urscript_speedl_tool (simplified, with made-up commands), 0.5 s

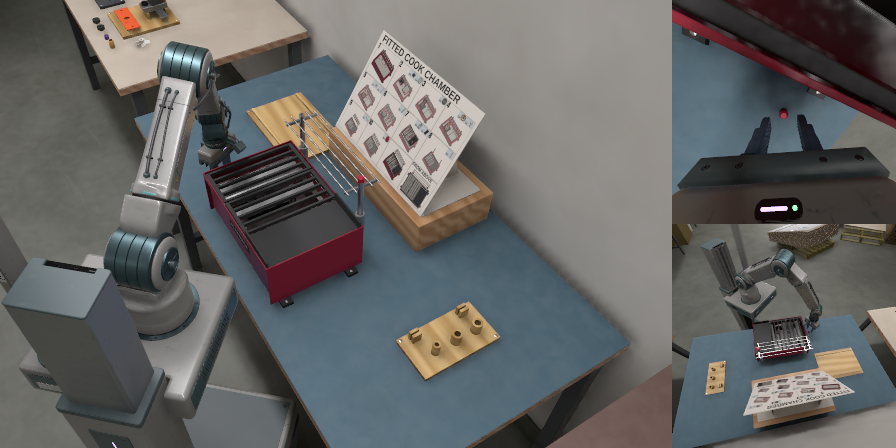R -324 1202 1290, 0 100 -1, -50 -1 -87, 37. Base. Camera 1252, 0 74 68, 100 0 0

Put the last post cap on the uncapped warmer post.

speedl(in_tool([0.000, -0.001, 0.055, 0.00, 0.00, 0.00]), a=5)
rq_move(169)
set_base([0.000, 0.000, 0.000])
